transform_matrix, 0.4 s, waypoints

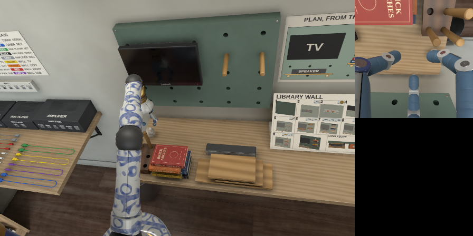R 632 95 271, 0 -1 -100, 50 87 -1, 46, tips 0 -31 146, 27 15 146, -27 16 146. Base. Camera -135 -381 1186, 63 27 -73, 20 -96 -18
matrix: -0.866 0.499 0.000 0.632 0.499 0.866 -0.014 0.095 -0.006 -0.012 -1.000 0.271; gripper: 0.046; thumb: 0.000 -0.031 0.146; index: 0.027 0.015 0.146; middle: -0.027 0.016 0.146
base: 0.000 0.000 0.000

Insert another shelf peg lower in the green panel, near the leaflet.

matrix: -0.867 0.498 0.004 0.622 0.498 0.867 -0.008 0.148 -0.007 -0.005 -1.000 0.214; thumb: 0.000 -0.032 0.146; index: 0.027 0.016 0.146
